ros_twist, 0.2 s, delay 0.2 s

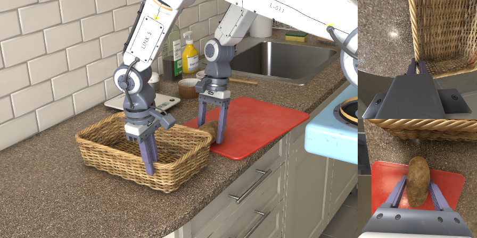R 797 -142 25, 2 20 -98, 100 -7 1, 56. L 772 149 72, 0 -16 -99, 0 -99 16, 8. Camera 114 923 641, 54 -73 -40, -81 -58 -4

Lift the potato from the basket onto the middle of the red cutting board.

right_twist: {linear: {x: -0.011, y: -0.095, z: 0.149}, angular: {x: 0.00, y: 0.00, z: 0.00}}
right_gripper: {position: 0.045}
left_twist: {linear: {x: 0.000, y: 0.000, z: 0.000}, angular: {x: 0.00, y: 0.00, z: 0.00}}
left_gripper: {position: 0.006}
